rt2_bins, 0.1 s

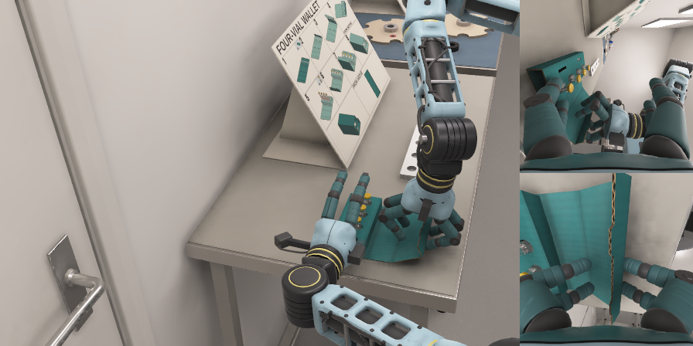R 344 -91 11, 16 -5 -99, -95 28 -17, 32, tips 19 -24 109, 19 24 109, -19 24 110, -19 -24 109. L 455 -66 96, -30 -95 -8, -3 -8 100, 112, tips 19 66 131, 19 -66 130, -19 -66 131, -19 66 131. Base. Camera 471 761 765, 13 -81 -57, -99 -10 -8

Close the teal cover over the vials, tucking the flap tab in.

0 129 127 127 128 128 128 183 128 128 128 128 128 128 128 128 128 128 128 128 128 128 128 128 128 128 0 128 128 128 128 128 128 128 128 128 128 128 128 128 128 128
